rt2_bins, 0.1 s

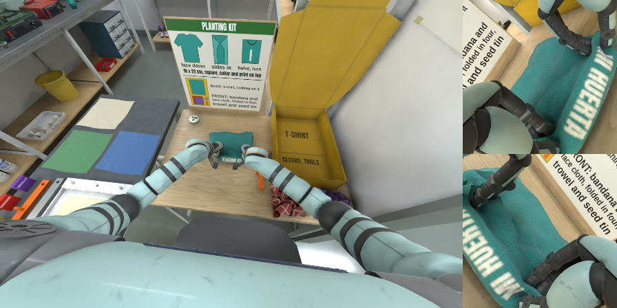R 486 -4 808, 9 3 -100, 96 25 9, 9, tips 13 28 104, 19 49 106, 4 50 105. L 486 117 810, 8 -4 -100, -90 42 -9, 9, tips 13 -29 105, 18 -47 107, 4 -53 105. Base. Head 7 55. Camera 81 9 1465, 53 7 -84, 12 -99 0

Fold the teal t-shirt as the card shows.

0 127 128 128 128 128 128 145 128 128 128 127 129 127 128 129 128 127 128 128 128 128 128 145 128 128 128 128 126 128 128 128 128 128 128 128 128 128
